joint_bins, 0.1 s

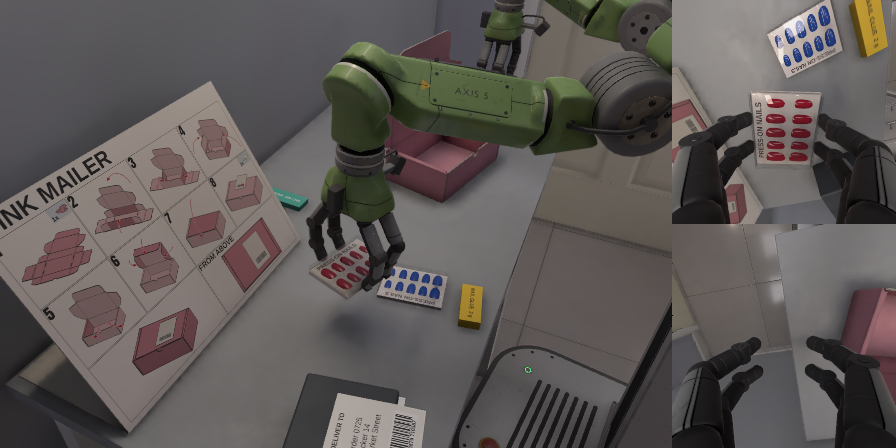R joints 17 -26 56 78 53 -139 -54, 411 -298 121, 0 0 -100, 0 100 0, 50, tips 19 -33 147, 18 33 147, -18 33 147, -18 -34 147. L joints 35 -39 71 69 40 -122 -3, 345 393 105, 1 5 -100, -99 17 0, 68, tips 19 43 146, 18 -41 146, -18 -41 146, -18 43 146. Torso joints 781. Base. Camera 33 893 612, 45 -66 -60, -83 -56 0

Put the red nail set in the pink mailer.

128 128 128 128 128 128 128 101 128 128 128 128 128 128 128 128 128 128 128 128 122 129 128 127 128 128 128 109 128 128 128 128 128 128 128 128 128 128 128 128 128 128 128 128
